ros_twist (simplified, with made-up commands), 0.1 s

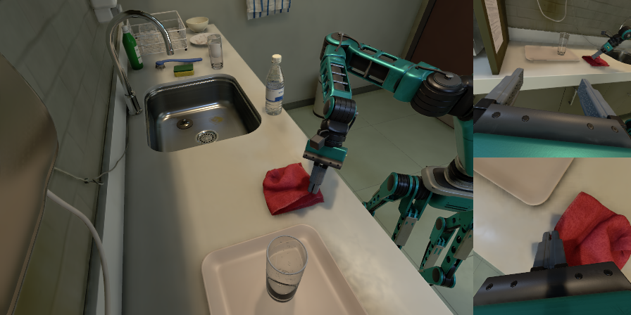R 288 -482 60, 51 -11 -85, -22 -97 0, 2. L 431 115 179, 30 -95 -11, -95 -30 -5, 94. Camera 748 -523 592, -68 -25 -69, -30 95 -5

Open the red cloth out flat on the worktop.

right_twist: {linear: {x: 0.039, y: -0.073, z: 0.131}, angular: {x: 0.01, y: -0.01, z: -0.51}}
right_gripper: {position: 0.005}
left_twist: {linear: {x: 0.000, y: 0.000, z: 0.000}, angular: {x: 0.00, y: 0.00, z: 0.00}}
left_gripper: {position: 0.094}
